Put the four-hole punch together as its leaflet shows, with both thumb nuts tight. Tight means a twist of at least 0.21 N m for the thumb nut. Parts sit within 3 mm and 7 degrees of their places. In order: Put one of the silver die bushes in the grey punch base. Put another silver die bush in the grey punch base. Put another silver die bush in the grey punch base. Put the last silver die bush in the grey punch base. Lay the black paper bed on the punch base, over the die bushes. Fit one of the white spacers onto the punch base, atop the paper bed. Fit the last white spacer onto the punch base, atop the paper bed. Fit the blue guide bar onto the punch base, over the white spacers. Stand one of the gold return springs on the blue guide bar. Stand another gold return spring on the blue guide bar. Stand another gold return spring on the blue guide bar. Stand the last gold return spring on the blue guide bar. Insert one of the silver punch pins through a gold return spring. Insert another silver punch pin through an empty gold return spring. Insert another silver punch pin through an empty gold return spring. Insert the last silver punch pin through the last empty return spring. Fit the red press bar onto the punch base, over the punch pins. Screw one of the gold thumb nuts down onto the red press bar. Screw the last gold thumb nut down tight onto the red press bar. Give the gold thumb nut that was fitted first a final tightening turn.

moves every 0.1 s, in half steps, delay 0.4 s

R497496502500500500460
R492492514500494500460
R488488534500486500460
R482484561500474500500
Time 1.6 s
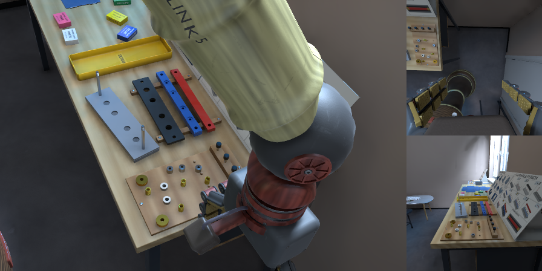C550 R527633305500600500552500414132e457486305

R475486589500462500500
R472490605500456500460
R469492609502454499460
R468494607503454501460
R468496607503454501460
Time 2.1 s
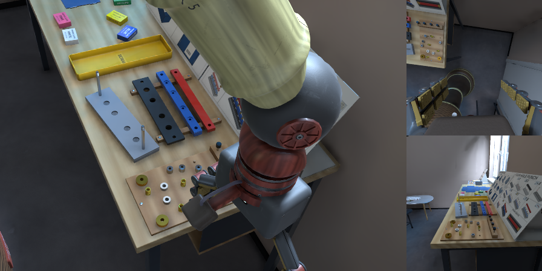C550 R523631317500600499567500425122e453484310

R469496609503454501460
R471496608503454501460
R471500608503454501460
R471508608503454501460
R472518605503454501467
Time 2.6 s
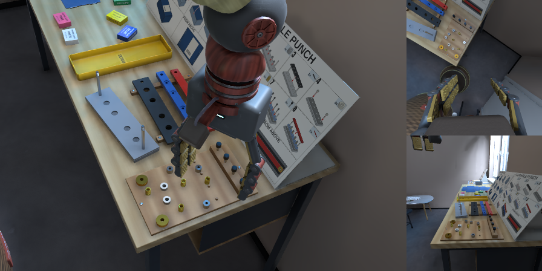C550 R516631346500600499592500460076e449483323

R471530601503454501500
R474544594503454501500
R475556589503452501500
R479570579503452501500
R483582567502454499500
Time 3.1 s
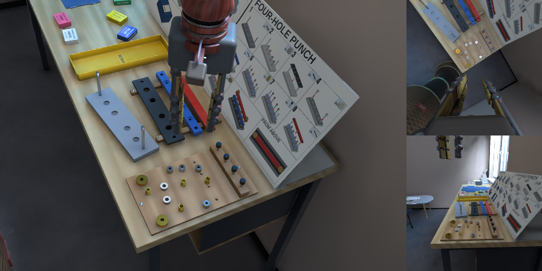C550 R508635375500600499600500502031e449487337

R485592555502454499500
R487598546504454500500
R489602535504454500500
R493604526503454501500
R496608519502454499500
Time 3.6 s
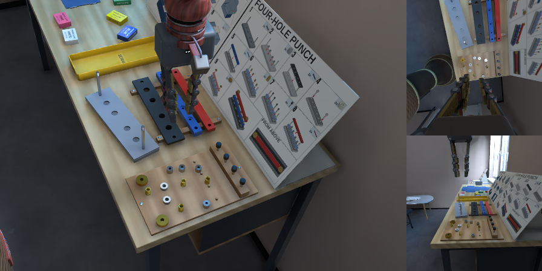C550 R503655396500600498590501544025e456501354

R496610517503454498500
R496608509503454498500
R498606504502454499500
R500590500502464499500
R500568496502476499500
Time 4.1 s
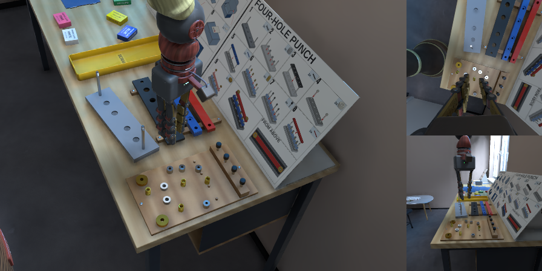C550 R501684404500600499564501577025e464522368

R502538496503488498500
R499514494
R501498497502500499500
hold
hold
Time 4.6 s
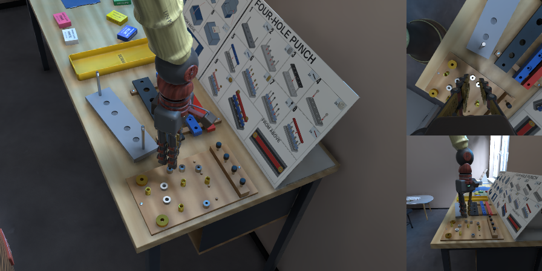C550 R500705405500600499539501592025e469540374

hold
hold
hold
hold
hold
R498496497
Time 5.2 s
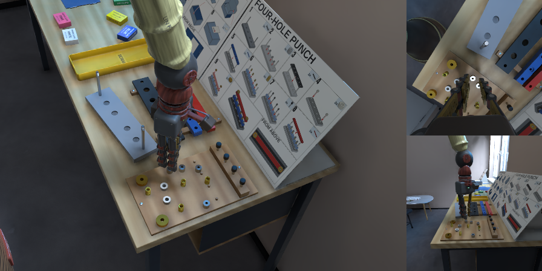C550 R501705405500600500539500592025e470540373

R498494497
R500494496
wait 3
R497512495
R496526493
R496530493
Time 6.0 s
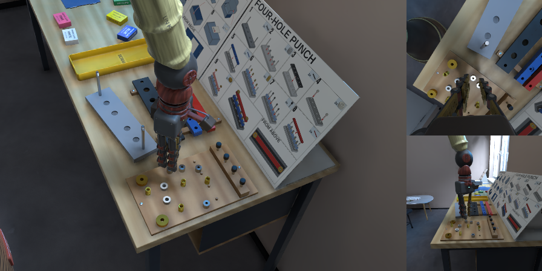C550 R501705404500600500539500592025e470540373

R500524496
R500512496
hold
hold
R499496498500500500482
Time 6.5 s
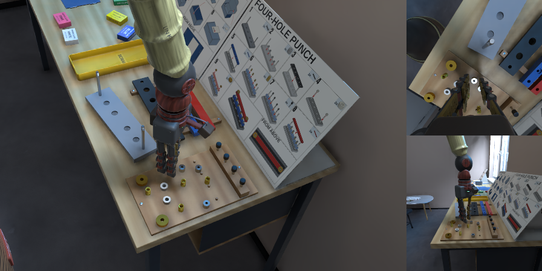C550 R500712403500600500539500592025e471545374

hold
hold
hold
hold
hold
hold
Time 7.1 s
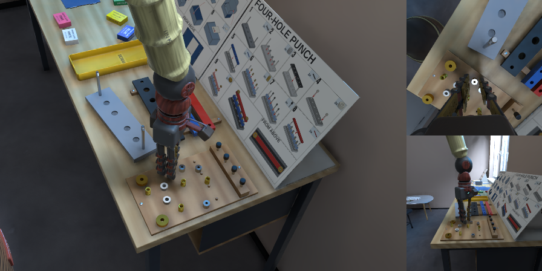C550 R500712403500600500539500592025e471545374

hold
hold
hold
hold
hold
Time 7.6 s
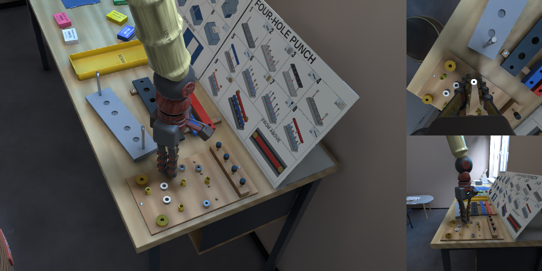C550 R500712403500600500539500592014e471545374

R499476498500502500500
R497452499500504500500
R492424505500508500500
R482408513500514500500
R470406531500516500500
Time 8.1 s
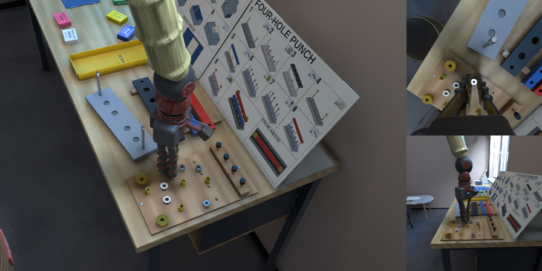C550 R500710403500600500540500592013e471544374

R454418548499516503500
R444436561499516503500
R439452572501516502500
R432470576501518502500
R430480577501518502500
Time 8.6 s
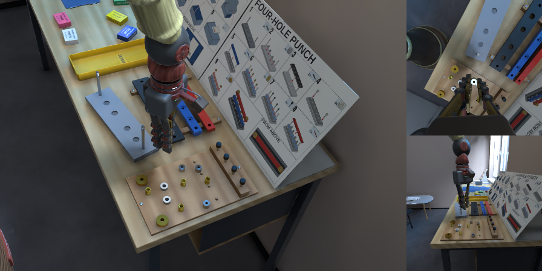C550 R494689410501600500550499586013e461526373

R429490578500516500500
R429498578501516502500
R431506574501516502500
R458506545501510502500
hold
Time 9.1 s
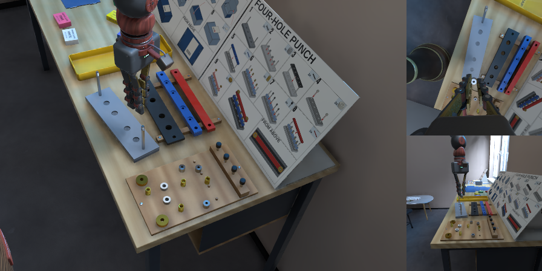C550 R477682431501600500563500577004e447523383

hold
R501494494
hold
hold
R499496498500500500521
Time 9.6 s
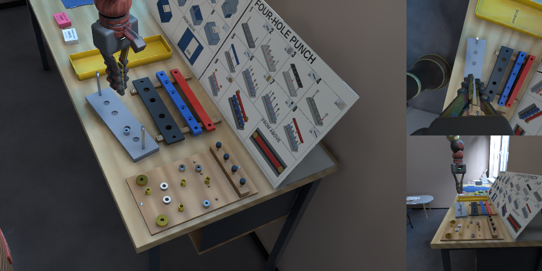C550 R467683441500600500569500572004e441526388

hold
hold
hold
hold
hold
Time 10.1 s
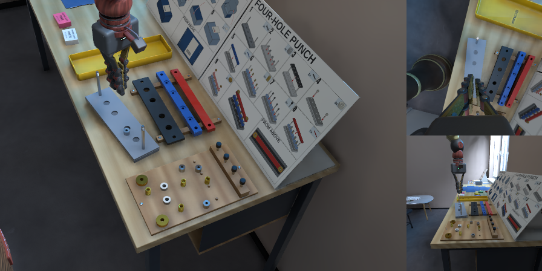C550 R467683441500600500569500572004e441526388

hold
hold
hold
hold
hold
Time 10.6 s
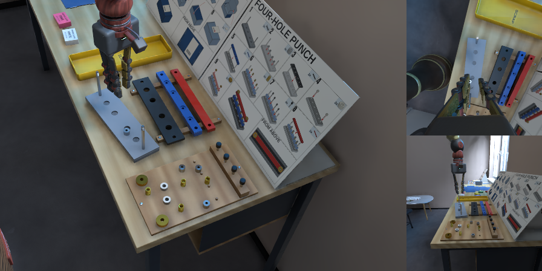C550 R467683441500600500569500572025e441526388

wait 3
R505492478500504500500
R511492460500508500500
R514508451500510500500
R513534454500512500500
R509566466500516500500
R504584481500516500500
R501576490500512500500
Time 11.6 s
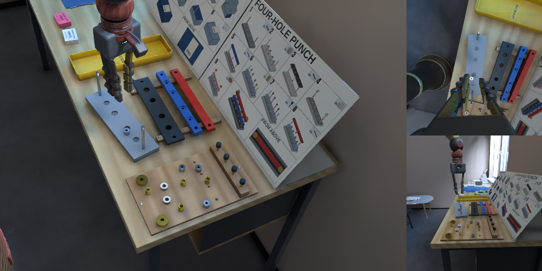C550 R469683435500600500572500569025e443525386

R500552496502508499500
R500522496
hold
hold
hold
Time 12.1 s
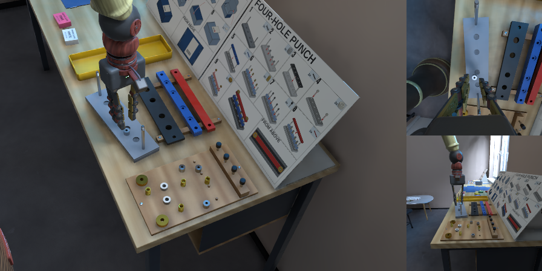C550 R471702431499600500580501560025e448538389

R499498498
hold
hold
hold
R501510497
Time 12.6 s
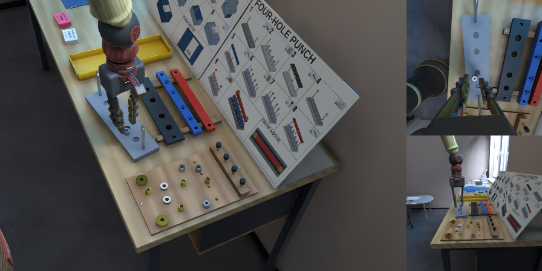C550 R471703430500600500580500560025e448539389

R501526497
R501530497
R500524500
R499510498
hold
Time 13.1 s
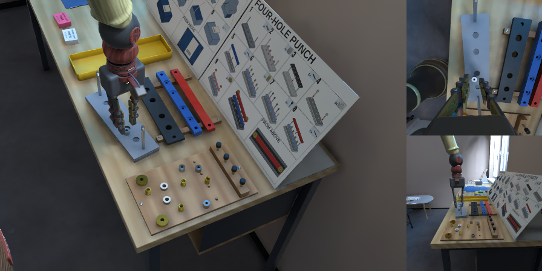C550 R471706430499600500580500560025e449542390

hold
R501496497500500500482
hold
hold
hold
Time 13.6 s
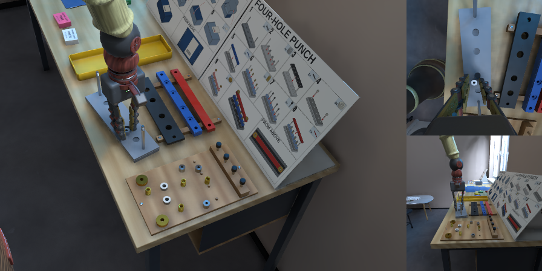C550 R471710430500600500580500560025e449545391

hold
hold
hold
hold
hold
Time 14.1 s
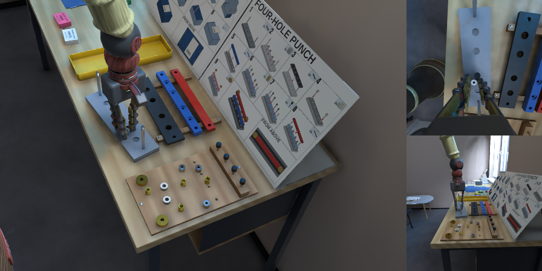C550 R471710430499600500580500560014e449545391

hold
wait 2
R497476499
R493458507
R479450530
R462460552
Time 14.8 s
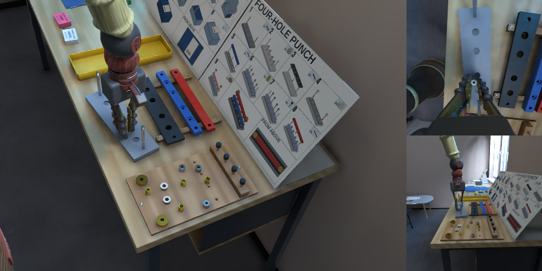C550 R471710430499600500580500560013e449545391

R451474576
R444490585
R447502581
R454508566
R472514541
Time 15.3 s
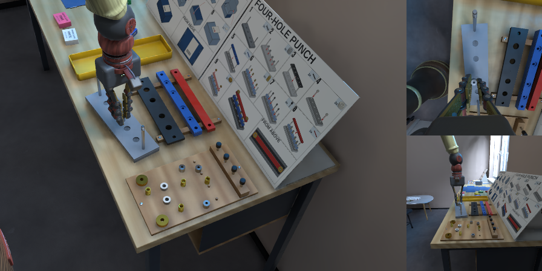C550 R466701439500600500580500560013e442540394

R486520518
R497514502
R499502498
hold
hold
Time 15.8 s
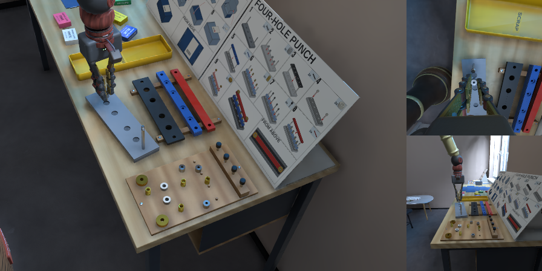C550 R454705456500600499580501560013e435547401

hold
hold
hold
hold
hold
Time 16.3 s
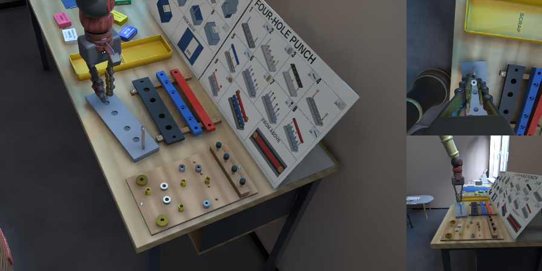C550 R454705457500600500580500560013e435548401

hold
R501500497
R501504497
R500506496
R501506497
R501506497
R501504497
R499504498
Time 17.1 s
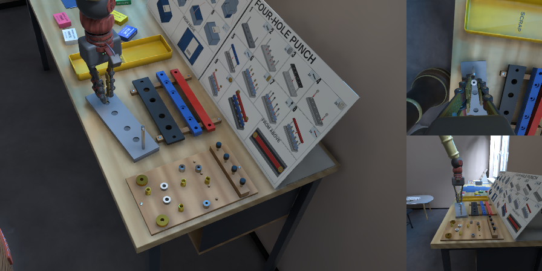C550 R454707456499600500580501560013e435549401

R499504498
R498504497
hold
R500500496
R501500497
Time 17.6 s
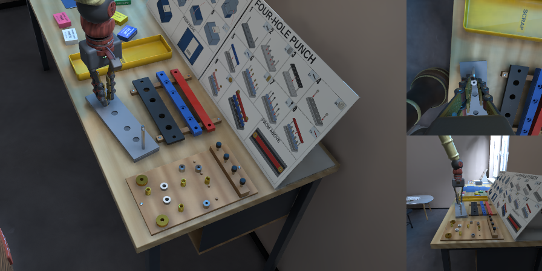C550 R454709457500600500580500560013e435551402

hold
R499500498
R499502498
R498504497
hold
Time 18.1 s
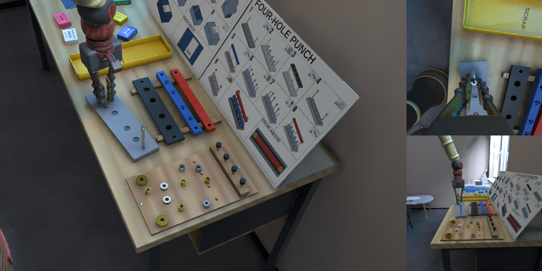C550 R454710456499600500580500560013e435552402

R498496497
hold
hold
R501496497
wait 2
R499496498500500500515
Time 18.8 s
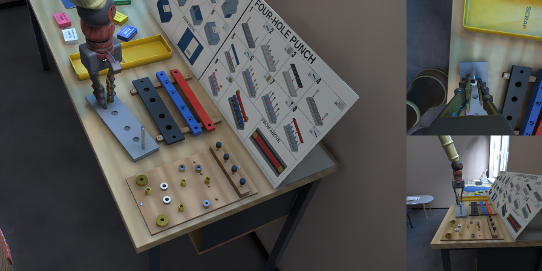C550 R454711456500600500580500560013e435553402

R499496498500500500511
hold
hold
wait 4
R500486496
R500466496
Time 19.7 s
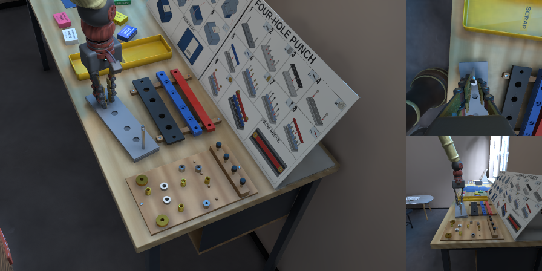C550 R454711457499600500580501560024e435553402

R505440492
R512416485
R527406471
R544414453
R559432439
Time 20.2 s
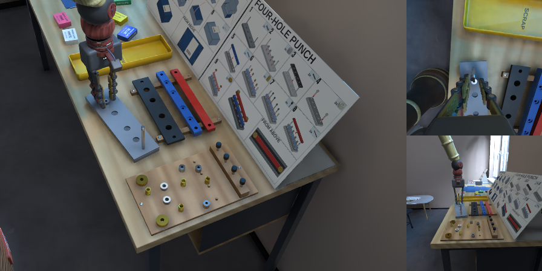C550 R455707456500600500580500560025e435547401

R568450431
R572466426
R576480422
R578488421
R578496421499500498500
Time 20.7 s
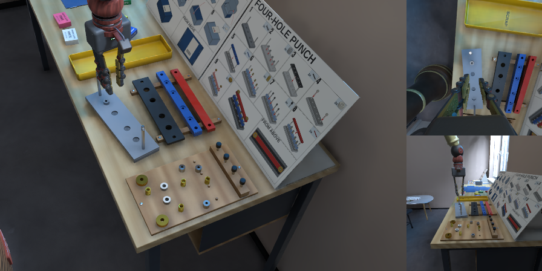C550 R465686446500600501580500560025e441529390

R576502422
R576510422
R575520424
R573536428
R562552437
